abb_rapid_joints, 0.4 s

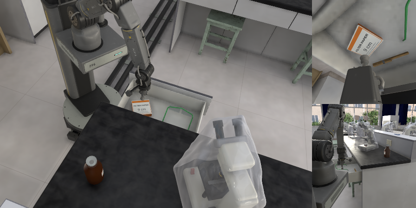R joints -2 45 9 118 -19 19 -77, 453 73 95, 0 0 -100, 97 24 0, 40. Torso joints 435. Camera 1067 -474 1094, -43 46 -78, 64 76 9
MoveAbsJ [-2.4,44.5,9.0,117.9,-19.1,19.0,-76.7], vmax, fine, tool0;
g_MoveTo 40.0;
Set_torso [435.1];

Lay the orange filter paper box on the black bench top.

MoveAbsJ [-3.1,46.3,8.2,117.3,-19.5,17.5,-76.2], vmax, fine, tool0;
